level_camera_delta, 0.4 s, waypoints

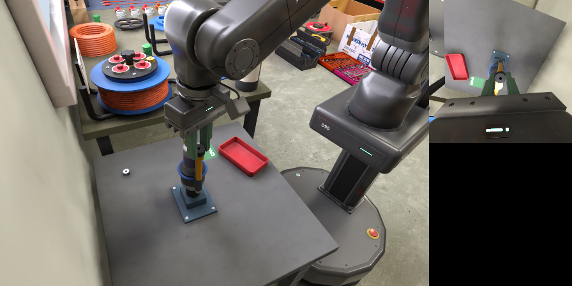R -15 354 359, 0 100 0, -69 0 -73, 23. Base. Camera 1265, 3 69 73, 100 -4 0

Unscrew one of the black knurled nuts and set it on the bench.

R500498500500396500477 B500500500
